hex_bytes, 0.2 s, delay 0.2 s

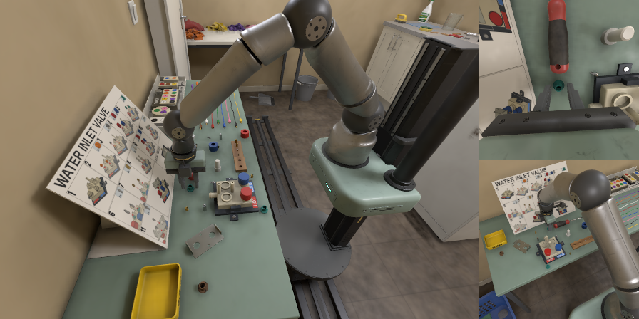R -145 533 469, 0 100 0, 99 0 12, 31. Base. Camera 1379, 2 67 74, 100 -3 0

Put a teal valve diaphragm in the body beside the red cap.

7FE802804800800800B81800800800
